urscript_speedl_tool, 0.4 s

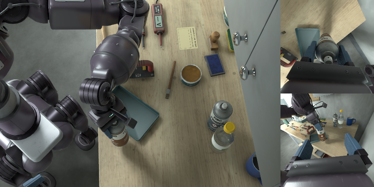R -287 912 113, 79 7 61, 62 -5 -79, 94. L -125 984 328, 21 95 -23, -73 0 -68, 59. Camera 1175, -4 91 40, 100 5 0

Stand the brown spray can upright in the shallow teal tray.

speedl(in_tool([0.000, 0.000, 0.000, 0.00, 0.00, 0.00]), a=5) # right
rq_move(0) # right
speedl(in_tool([-0.109, -0.134, -0.020, 0.09, 0.01, -0.29]), a=5) # left
rq_move(122) # left
